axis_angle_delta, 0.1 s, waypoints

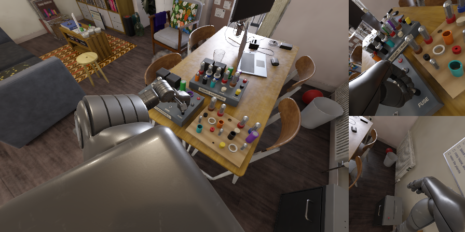R 553 -228 1336, 0 0 -100, 100 0 0, 96, tips 15 -12 123, 21 106 124, 4 106 125, -13 107 122, -28 104 102. L 321 439 857, 2 1 -100, -99 -17 -2, 0, tips 15 -39 124, 24 -54 126, 6 -53 126, -10 -43 56, -22 -42 51. Base. Head 58 54. Camera 31 62 1452, 31 49 -81, 85 -53 0

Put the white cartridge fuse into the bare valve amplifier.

right position: 0.0 0.0 0.0; rotation: 0.54 0.84 0.02 0.2
left position: 0.1 -0.1 -1.1; rotation: -0.27 -0.89 -0.36 0.1; thumb: 0.1 -0.7 -0.2; index: -0.2 0.4 -0.2; middle: 0.0 0.3 -0.2; ring: 0.0 0.0 0.0; little: 0.1 0.1 0.0
base: 0.0 0.0 0.0
head: -0.3 -0.3
